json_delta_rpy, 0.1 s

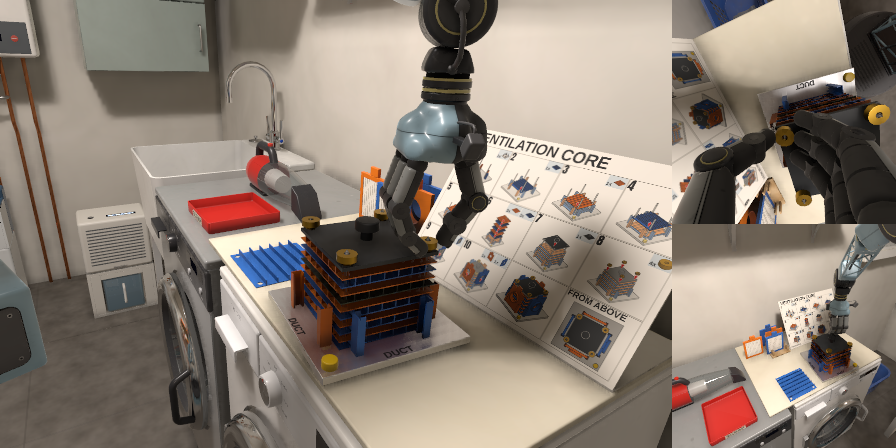R 610 -252 177, 0 0 -100, -73 68 0, 24, tips 0 -23 176, 30 21 178, 0 24 179, -30 20 178. Base. Camera 92 -519 402, 71 60 -36, 65 -76 3

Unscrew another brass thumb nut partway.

{"arm": {"rotation": {"roll": -0.1, "pitch": 0.0, "yaw": 5.3}, "grip": 0.06, "thumb": {"thumb_x": 0.0, "thumb_y": 1.3, "thumb_z": -0.8}, "middle": {"middle_x": 0.0, "middle_y": -2.0, "middle_z": -0.8}, "ring": {"ring_x": 0.0, "ring_y": 1.3, "ring_z": -0.5}}}
